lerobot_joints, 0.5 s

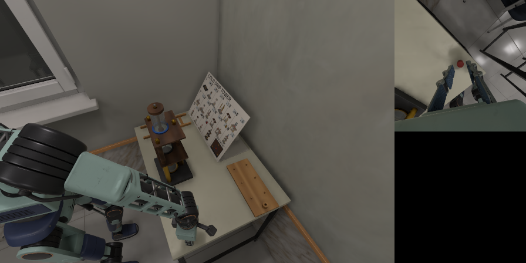R joints 40 63 19 95 -38 28 -156, 485 -215 55, 0 0 -100, -34 -94 0, 38. Torso joints 441. Base. Camera 493 -428 874, 13 66 -74, 97 -23 -4
{"j1.pos": 40.0, "j2.pos": 63.1, "j3.pos": 19.3, "j4.pos": 95.3, "j5.pos": -38.3, "j6.pos": 28.4, "j7.pos": -156.1, "grip.pos": 27, "t1.pos": 440.8, "forward.pos": 0.0, "left.pos": 0.0, "turn_left.pos": 0.0}

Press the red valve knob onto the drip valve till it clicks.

{"j1.pos": 39.2, "j2.pos": 65.5, "j3.pos": 18.3, "j4.pos": 94.0, "j5.pos": -39.0, "j6.pos": 27.1, "j7.pos": -155.5, "grip.pos": 27, "t1.pos": 440.8, "forward.pos": 0.1, "left.pos": 0.0, "turn_left.pos": 0.0}
